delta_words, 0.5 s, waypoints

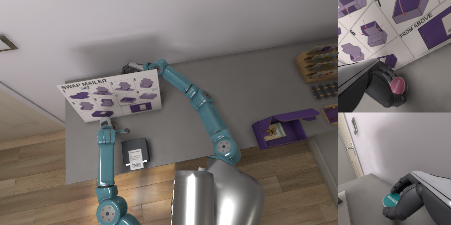R -241 965 582, -64 64 -43, -62 -10 78, 42, tips 16 17 124, 21 70 125, 4 77 126. L -297 986 293, 0 100 0, 52 0 -85, 40, tips 15 -18 124, 21 -74 125, 4 -72 125. Base. Camera 1812, 0 93 36, 100 0 0

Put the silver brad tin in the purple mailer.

R right 182 up 47 away 25 tipaway 1 ccw 7 tipright 1 close 14t500512498i500495499m500493498 L right 9 up 78 near 27 cw 3 close 14t501487498i500508498m500505499 B500500500
